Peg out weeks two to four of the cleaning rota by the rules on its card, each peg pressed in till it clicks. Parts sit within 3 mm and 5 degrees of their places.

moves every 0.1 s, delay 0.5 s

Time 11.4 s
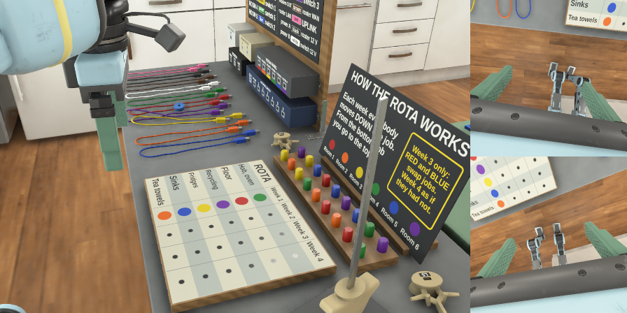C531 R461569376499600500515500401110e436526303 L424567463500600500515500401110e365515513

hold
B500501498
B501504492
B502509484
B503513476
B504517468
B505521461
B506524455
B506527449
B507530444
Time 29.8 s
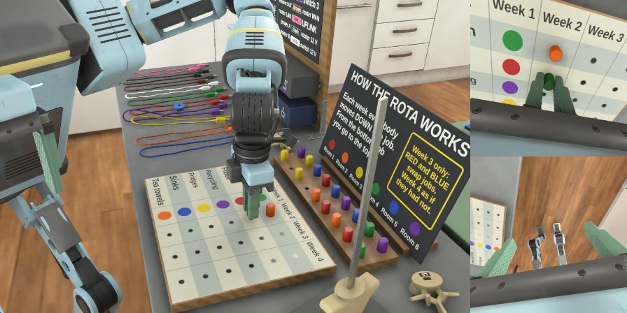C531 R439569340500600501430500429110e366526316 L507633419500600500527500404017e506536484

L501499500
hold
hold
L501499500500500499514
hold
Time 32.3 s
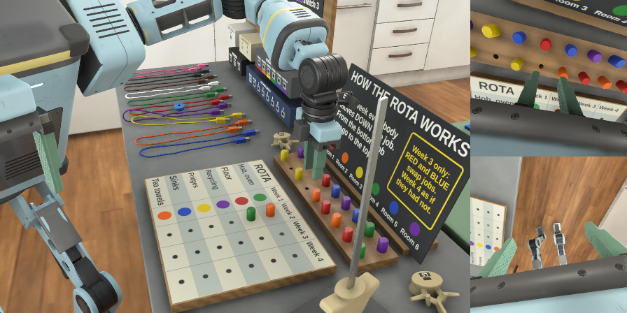C531 R439569340500600501430500429110e366526316 L543624443500600499527500404031e503542503

hold
L500500500
hold
L500501500
L500506500
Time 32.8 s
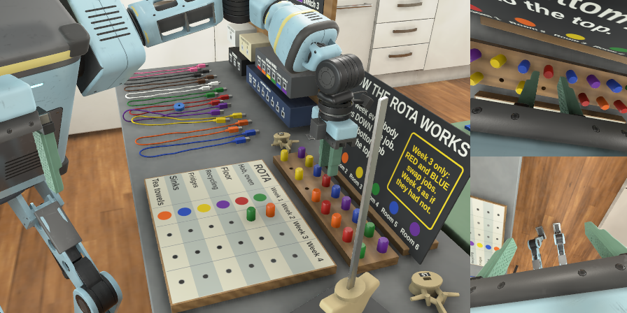C531 R439569340500600501430500429110e366526316 L551626448500600500527500404031e504544503

L499512500
L499517500
L499518500
L500514500
L500508500
L500504500
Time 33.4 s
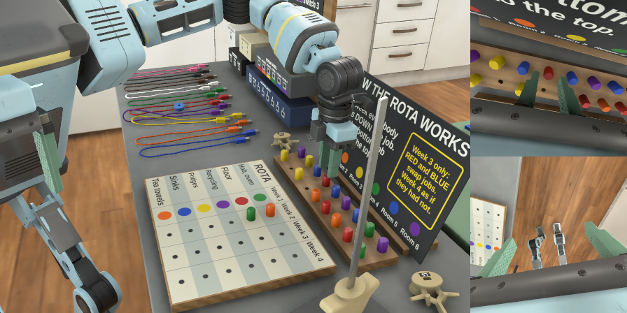C531 R439569340500600501430500429110e366526316 L551628448500600500527500404031e504544503

hold
hold
hold
L500500500500501500470
hold
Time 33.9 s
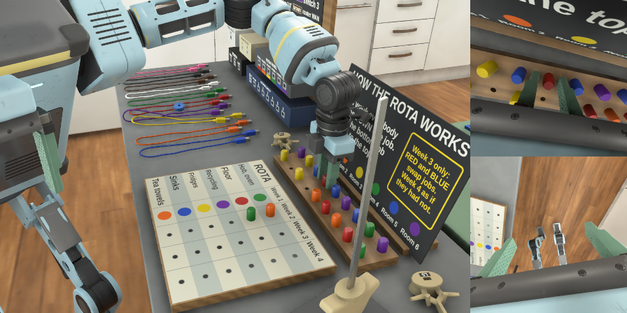C531 R439569340500600501430500429110e366526316 L551635448500600500527500404031e505547501

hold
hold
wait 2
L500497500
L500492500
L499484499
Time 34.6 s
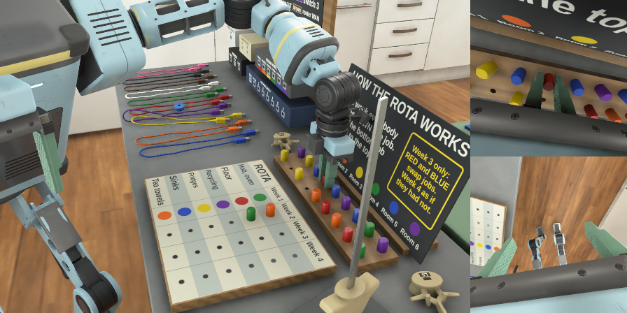C531 R439569340500600501430500429110e366526316 L551635448500600500526500404017e505547501

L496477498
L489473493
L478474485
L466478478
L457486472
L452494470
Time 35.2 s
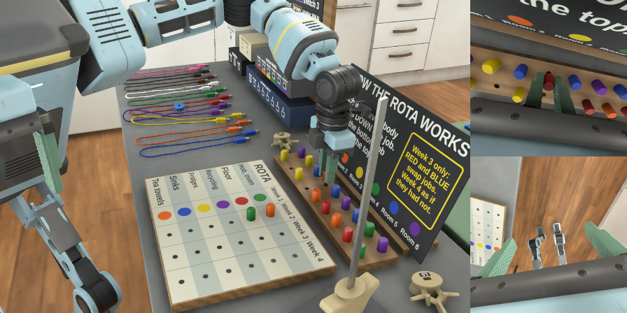C531 R439569340500600501430500429110e366526316 L550630448500600500526500404018e505546502

L451498468
L451500468e502488483
L450501469e503489478
L454502471e503489475
L460504474
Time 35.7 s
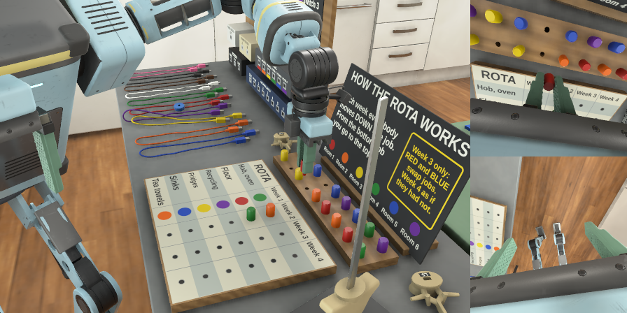C531 R439569340500600501430500429110e366526316 L533619438500600500526500404017e502539504

L467506480
L476507485
L485507490
L492506495
L497504498
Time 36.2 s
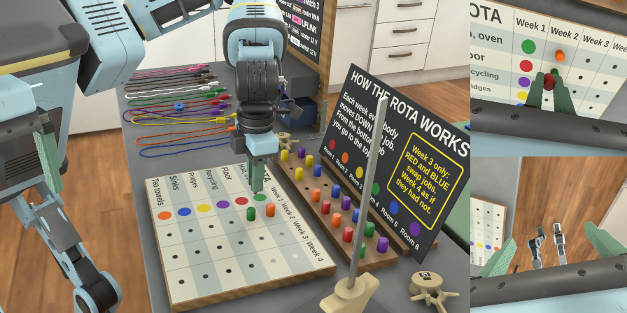C531 R439569340500600501430500429110e366526316 L507620422500600500526500404017e503532493

hold
hold
hold
L500509500
L500518499
